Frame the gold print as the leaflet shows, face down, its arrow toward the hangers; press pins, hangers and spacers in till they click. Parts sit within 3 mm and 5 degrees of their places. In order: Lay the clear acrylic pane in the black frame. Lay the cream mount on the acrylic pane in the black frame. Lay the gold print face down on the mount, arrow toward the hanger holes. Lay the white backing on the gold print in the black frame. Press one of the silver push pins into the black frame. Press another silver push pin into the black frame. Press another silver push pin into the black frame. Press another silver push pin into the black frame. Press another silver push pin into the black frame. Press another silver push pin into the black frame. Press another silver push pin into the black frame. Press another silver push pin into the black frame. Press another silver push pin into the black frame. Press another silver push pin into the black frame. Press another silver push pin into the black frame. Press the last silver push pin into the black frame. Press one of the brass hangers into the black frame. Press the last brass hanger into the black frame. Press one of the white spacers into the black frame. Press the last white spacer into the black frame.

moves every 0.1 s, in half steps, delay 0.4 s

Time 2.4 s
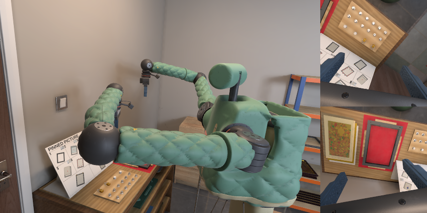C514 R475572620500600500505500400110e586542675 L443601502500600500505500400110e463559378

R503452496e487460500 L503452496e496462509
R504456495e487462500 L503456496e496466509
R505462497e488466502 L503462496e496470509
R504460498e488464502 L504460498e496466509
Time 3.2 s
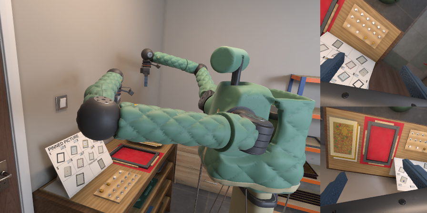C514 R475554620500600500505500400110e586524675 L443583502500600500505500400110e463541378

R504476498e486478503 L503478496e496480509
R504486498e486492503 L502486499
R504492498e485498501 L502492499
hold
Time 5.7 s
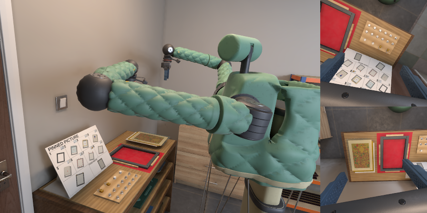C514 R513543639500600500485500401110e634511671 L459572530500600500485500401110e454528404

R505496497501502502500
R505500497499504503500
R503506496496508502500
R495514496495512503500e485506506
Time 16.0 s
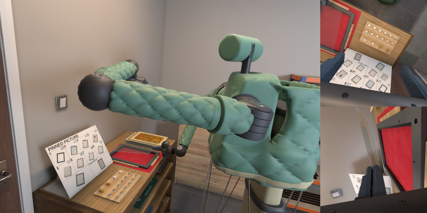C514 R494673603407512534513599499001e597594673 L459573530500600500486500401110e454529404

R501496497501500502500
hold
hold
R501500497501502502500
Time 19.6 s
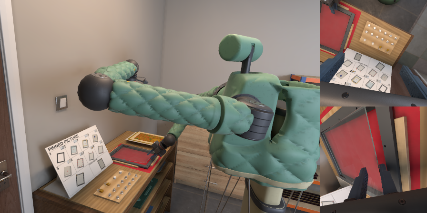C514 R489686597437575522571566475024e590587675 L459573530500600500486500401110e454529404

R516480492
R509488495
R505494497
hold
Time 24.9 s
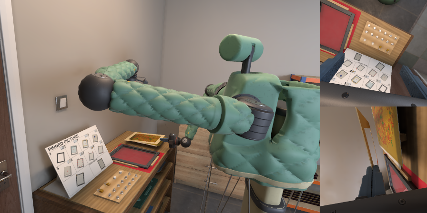C514 R508671643406510534509600496000e616565679 L459573529500600500486500401110e454529403

R470500407501500497500
R476504423503500496500
R478506431503498496500
R479508439503500494500
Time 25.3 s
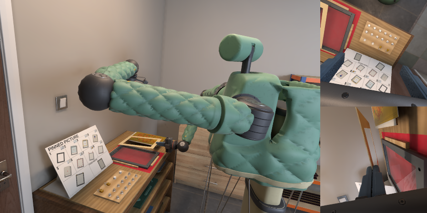C514 R500671621406510533509599496000e606578678 L459573530500600500486500401110e454529404

R483510446505500493500e458542484
R488508459e464530487
R493502474501500497500
R499500485
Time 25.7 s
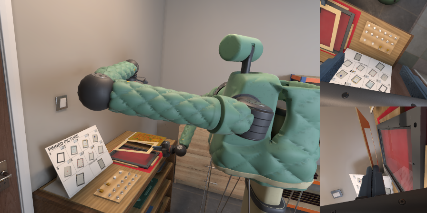C514 R494672604407513533513599498000e598591674 L459573530500600500486500401110e454529404

R501498493502500499500
hold
hold
hold
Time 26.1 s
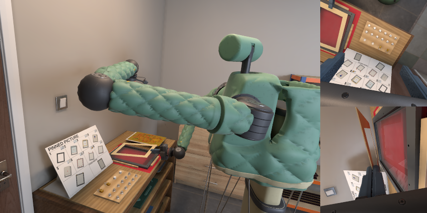C514 R491674597407516534516599500000e591597672 L459573530500600500486500401110e454529404

hold
R499504498
R496510500
R497512499
R499512498
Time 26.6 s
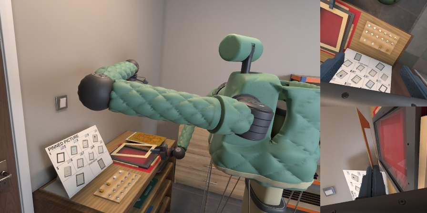C514 R491674596407516534517599500000e591598671 L459573530500600500486500401110e454529404

R501510497
R501508497
R501504497500496500500
R499498498500494500500
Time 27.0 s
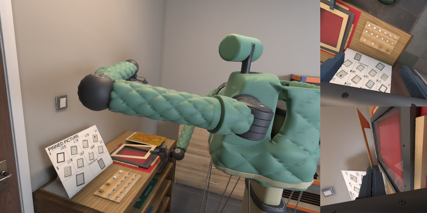C514 R491677597407516534517599500000e590599671 L459573530500600500486500401110e454529404

R500498500
R498500496497498499500
R498504496492498502500
R500506496490500503524
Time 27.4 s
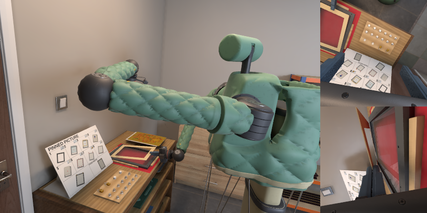C514 R490679597407515533516599501000e590600670 L459573530500600500486500401110e454529404

R501504497
R501500497498498501500
hold
R502496499499498498500
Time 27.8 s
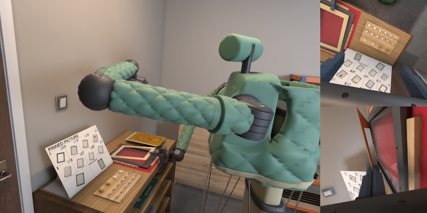C514 R490680597407515532515599497000e590600671 L459573530500600500486500401110e454529404

R502498499496500493500
R500500500494500485500
R497502499493500477500
R497504499490500472500
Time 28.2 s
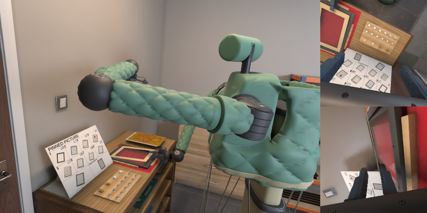C514 R490681597406516532515599495024e590601670 L459573530500600500486500401110e454529404

R499506498488500468500
R499506498489500465500e492468511
R500506500489500465500
R500506500487500466500
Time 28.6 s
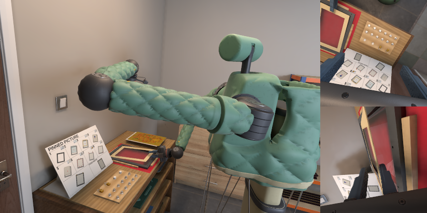C514 R489682597410530531528595490024e591598672 L459573530500600500486500401110e454529404

R499508498487500466500
R499506498488500468500
R502504499489500470500
R505504497491500473500
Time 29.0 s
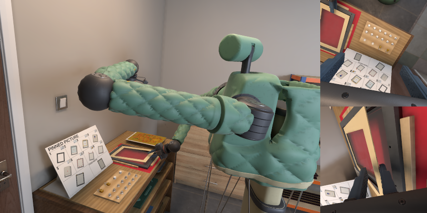C514 R489684597421554527551584482024e591591674 L459573530500600500486500401110e454529404

R511500494494500485500
R518494491499500494500
R524484490
R526478489
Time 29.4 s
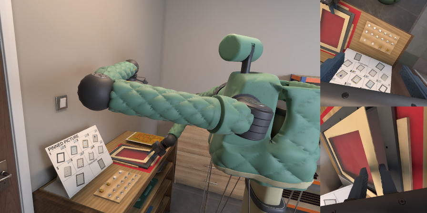C514 R489686598436574521569568475024e590586675 L459573530500600500486500401110e454529404

R524476490
R519480493
R510488497
hold
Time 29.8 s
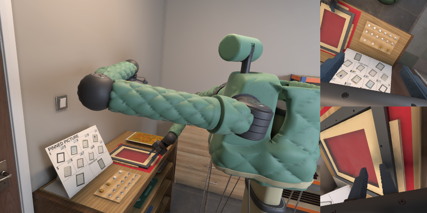C514 R493684596440577520573564474024e590584676 L459573530500600500486500401110e454529404

hold
R503498496
hold
hold
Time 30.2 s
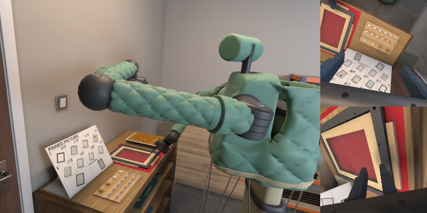C514 R495681595440577520573564474024e593582676 L459572529500600500486500401110e454529404

R505494506509492500500
R509492518521482498500
R516490535537470497500e507478505
R522488552554458495500
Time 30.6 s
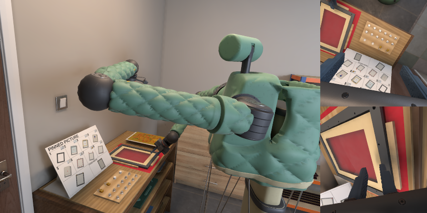C514 R496681595440577520573564474024e593582676 L459573530500600500486500401110e454529404

R527484560563450492500
R528484562566446493500
R529484564569444494500
R529484564568446492500
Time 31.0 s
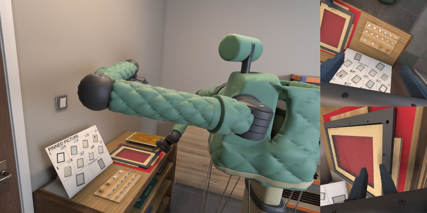C514 R498680601437573525576565502024e595579677 L459573530500600500486500401110e454529404

R529486564570446491500
R528488562569450489500
R527490565570450486500
R527492565571452486500
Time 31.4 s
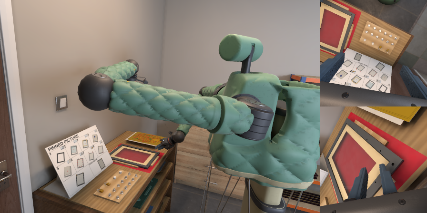C514 R504677615429562532566544561024e604571679 L459573530500600500486500401110e454529404

R530496566573456485500
R530498563572458483500
R529500564576460481500
R529500564578462480500
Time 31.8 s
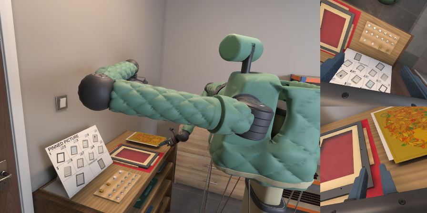C514 R509675630421552533536496593024e615562680 L459573530500600500486500401110e454529404

R529502564578462480500
R529502564578462480500
R527504560572466483500
R524502555566470484500
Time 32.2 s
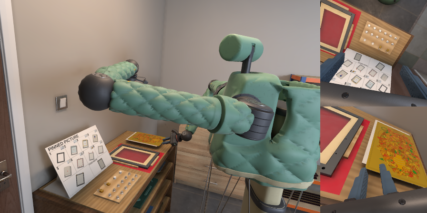C514 R515676645416543534502441581024e622555679 L459573530500600500486500401110e454529404

R518500540547478487500
R512498523528488492500e506504499 Le497504513
R506498508514494497500
R503496501
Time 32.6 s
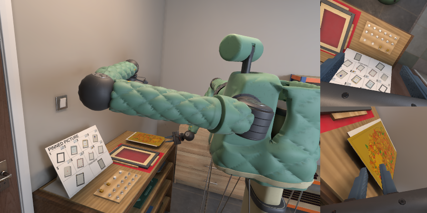C514 R521677659413536533475409533024e625551679 L459573530500600500486500401110e454529403

R504498498502500499500
hold
hold
R496504500
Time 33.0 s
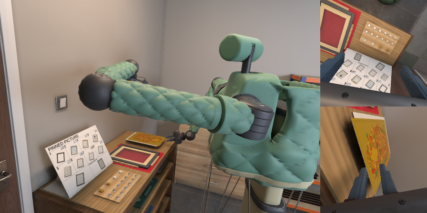C514 R523677664411534532468406512024e628550679 L459573530500600500486500401110e454529403

R488514504
R481526507
R475530508
R472524508
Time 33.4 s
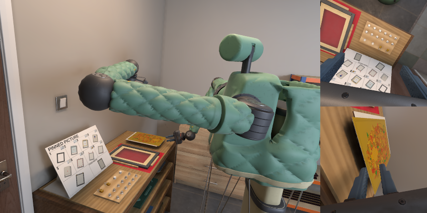C514 R523678665412534532468406511024e628550679 L459573530500600500486500401110e454529403

R475514508
R480506506
R485502506498500501476
R492500502
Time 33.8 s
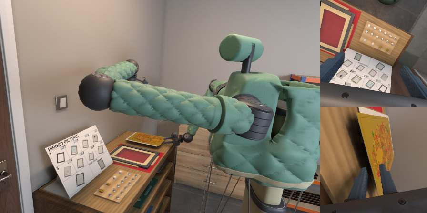C514 R518684666412534532468406512024e623555679 L459573530500600500486500401110e454529403

R499498498500500500500
hold
R501498497500500500500
R501488497502500504500
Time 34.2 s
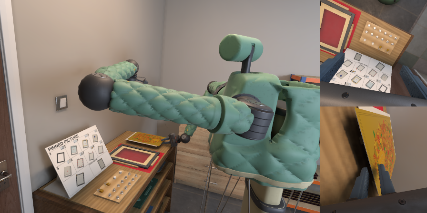C514 R513686668411534532468406512009e620558679 L459573530500600500486500401110e454529403

R501474497503500510500
R499460498505500518500
R498444496507500526500
R496434488493502531500
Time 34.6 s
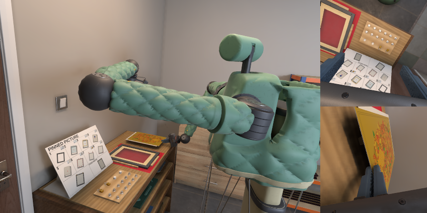C514 R513686668411532532470405511003e619559679 L459573530500600500486500401110e454529403

R497428481477502534500
R494424471459504537500
R490426460444504536500
R488442447436502533500
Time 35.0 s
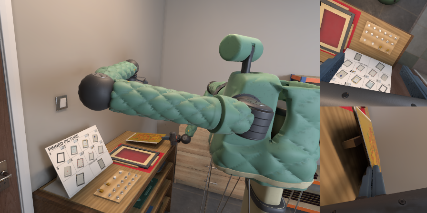C514 R513676668407515533487401507000e620559679 L459573530500600500486500401110e454529403

R486460438432500531500
R481472433432500529500
R479476430429500528500
R480478431432500526500
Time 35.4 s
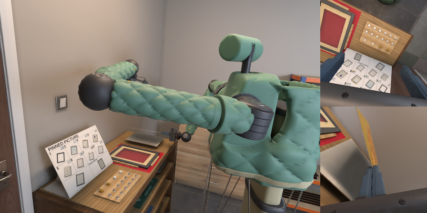C514 R511661661406502534513410542000e622555679 L459572530500600500486500401110e454529403

R482480430431500524500
R482484430430500525500
R483486432431500527500
R484492434432500526500
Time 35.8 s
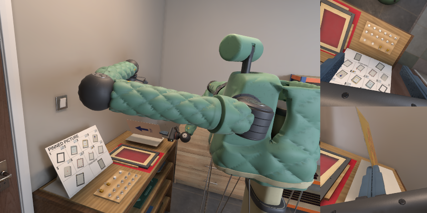C514 R506656646406500534529449581000e620558680 L459573530500600500486500401110e454529403

R483498432430500525500e454540499
R481502433431502524500
R480504436431502524500
R485512436430500525500
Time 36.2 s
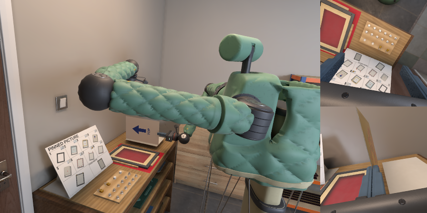C514 R502653632406501534534503594000e615563680 L459573529500600500486500401110e454529403

R484512434430500525500
R484514434429502523500
R486518438431502522500e450554486
R485532445433502519500
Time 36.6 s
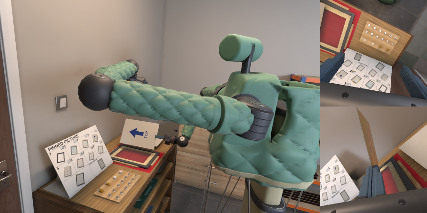C514 R498655618406502534529556577000e606572679 L459573530500600500486500401110e454529404

R483546450434504516500
R488554459446504508500
R492556468461502502500
R498542483481502498500
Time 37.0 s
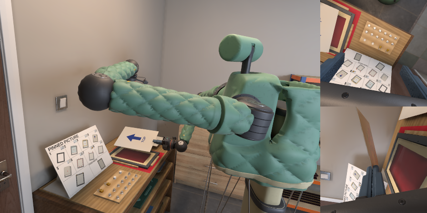C514 R494659604406504534517592536000e596584676 L459573529500600500486500401110e454529404

R503524494499500494500
R504512498503500494500
hold
hold
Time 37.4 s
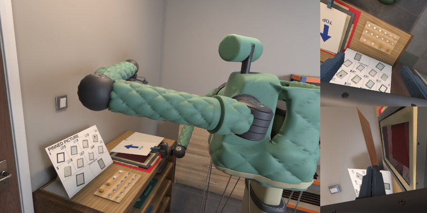C514 R491672596407512534513599500000e589595672 L459573530500600500486500401110e454529404

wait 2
R499504498
R497510499500502500500e484506495
R499512498
R499510498
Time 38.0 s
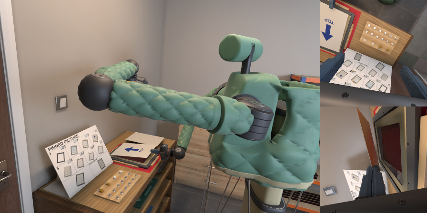C514 R491674596407515534516599501000e589597672 L459573530500600500486500401110e454529404

R501512497
R501506497
R501502497501496502500
R499498498500494500500
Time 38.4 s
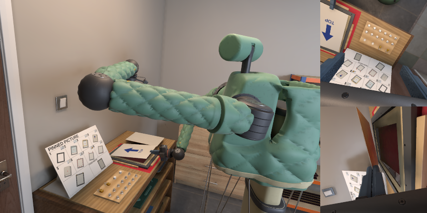C514 R491677597408515535517599500000e587598671 L459572530500600500486500401110e454528404

R500498500500496500500
R499498498498498501500
R498504496492500502500
R498506496490500503524
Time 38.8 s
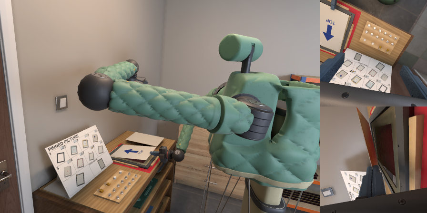C514 R491679596407515534516599501000e587599670 L459573530500600500486500401110e454529404

hold
R501500497498498501500
hold
R502498499499500498500
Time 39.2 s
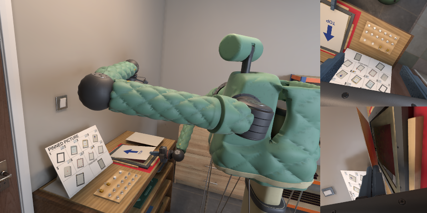C514 R490680597407515533515599498000e587599671 L459573530500600500486500401110e454529404

R502498499498500492500
R499500498494500485500
R499502498491500478500
R499504498490500472500
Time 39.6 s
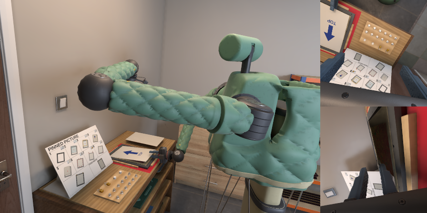C514 R490681597406515532514599495024e587599670 L459573530500600500486500401110e454529404

R500506500490500467500
R497506499489500465500
R497506499488500468500e488470508
R499506498488500468500
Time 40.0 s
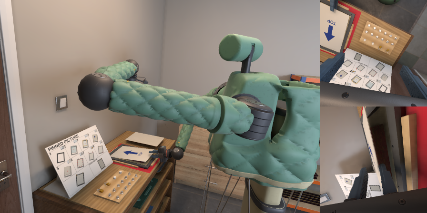C514 R489681597409527531525596491024e588596672 L459573530500600500486500401110e454529404

R500506500487500466500
R502508499487500466500
R501506497489500470500
R503504496491500473500
